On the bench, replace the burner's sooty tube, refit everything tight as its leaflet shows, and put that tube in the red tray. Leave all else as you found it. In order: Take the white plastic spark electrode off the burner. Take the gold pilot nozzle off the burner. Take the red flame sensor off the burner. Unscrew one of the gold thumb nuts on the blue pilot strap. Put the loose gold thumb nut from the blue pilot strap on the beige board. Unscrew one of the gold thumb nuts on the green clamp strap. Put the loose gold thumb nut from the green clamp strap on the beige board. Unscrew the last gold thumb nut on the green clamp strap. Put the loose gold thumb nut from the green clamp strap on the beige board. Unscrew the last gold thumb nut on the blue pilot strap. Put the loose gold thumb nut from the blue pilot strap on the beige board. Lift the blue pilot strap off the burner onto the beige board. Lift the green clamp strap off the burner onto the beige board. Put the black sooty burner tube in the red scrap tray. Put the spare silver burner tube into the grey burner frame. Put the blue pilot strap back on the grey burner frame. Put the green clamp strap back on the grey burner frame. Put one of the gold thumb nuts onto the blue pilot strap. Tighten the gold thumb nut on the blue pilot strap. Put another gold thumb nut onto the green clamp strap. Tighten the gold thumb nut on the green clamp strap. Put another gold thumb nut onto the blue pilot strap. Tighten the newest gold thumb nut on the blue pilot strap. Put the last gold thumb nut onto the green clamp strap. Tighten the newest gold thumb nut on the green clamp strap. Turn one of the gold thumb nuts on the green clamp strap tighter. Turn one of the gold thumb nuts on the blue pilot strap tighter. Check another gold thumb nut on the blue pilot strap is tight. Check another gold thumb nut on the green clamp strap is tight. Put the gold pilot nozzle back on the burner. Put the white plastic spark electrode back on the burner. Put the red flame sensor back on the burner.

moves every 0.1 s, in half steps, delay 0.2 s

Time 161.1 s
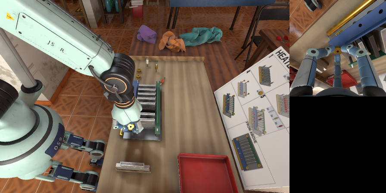C551 R481619313500600500585500552019t500483646i515509646m484508646e414501318

R498500500498398500500
R500500500500398500500i491492495
R500500500500404500500
R498500500500440500500
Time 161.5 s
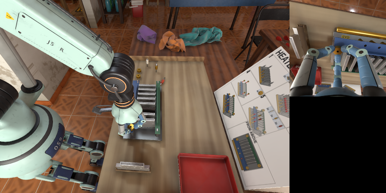C551 R481619313500600500534500594019t500483646i515510646m484509646e414501318

hold
hold
hold
R500496500t500504498i495496498m506497498
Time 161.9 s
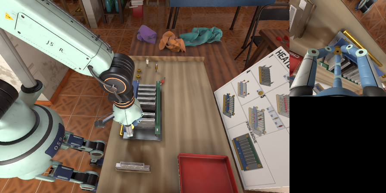C551 R481619313501600500489500599019t500483647i515509646m485509646e413501318

R500492500500506500500t500501500i499500500m501500500
R500490500500540500500t500498500i502501500m498501500
R500490500500578500500t500496500i503502500m497502500
R500498500500594500500
R500506500500590500500i502501500m498501500
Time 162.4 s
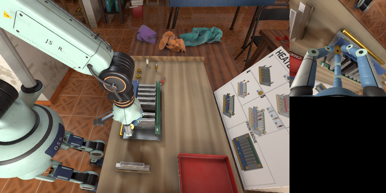C551 R481618313500600500502500600020t500482647i515510646m484509647e413501318

R500512500500558500500i501500500
R500512500i501500500
R500508500
hold
